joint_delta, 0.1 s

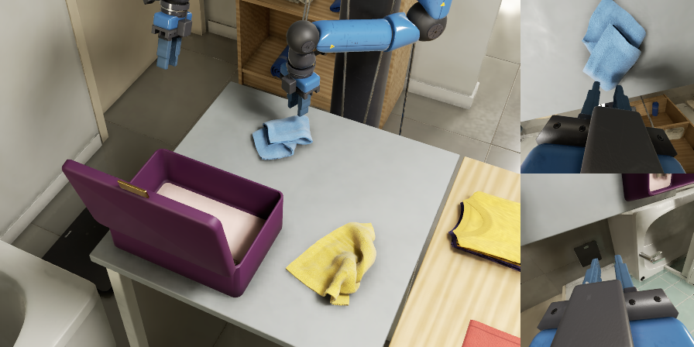R joints 18 -7 127 7 -98 -106, 437 -305 212, 38 0 -93, 93 0 38, 28. L joints -42 -6 107 4 -102 21, 307 -6 97, -5 -4 -100, -37 -93 5, 28. Torso joints 774. Base. Camera 1448 541 1225, -58 -34 -74, -50 87 0

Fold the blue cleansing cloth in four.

L505516500492486403500 B500500500
